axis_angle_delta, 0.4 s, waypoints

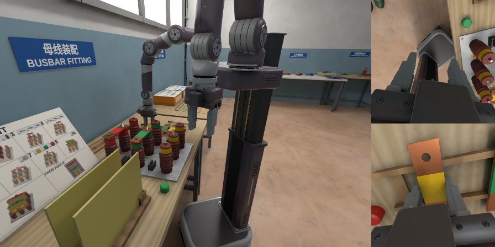R 380 -347 871, 1 0 -100, -85 53 0, 40. L 271 326 1137, 1 1 -100, 56 -83 0, 56. Base. Camera 450 766 1351, -26 -88 -39, -96 28 1

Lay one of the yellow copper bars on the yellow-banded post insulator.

right position: 0.1 0.1 3.6; rotation: 0.02 0.02 1.00 0.4; gripper: 3.4
left position: 0.0 0.0 0.0
base: 0.0 0.0 0.0
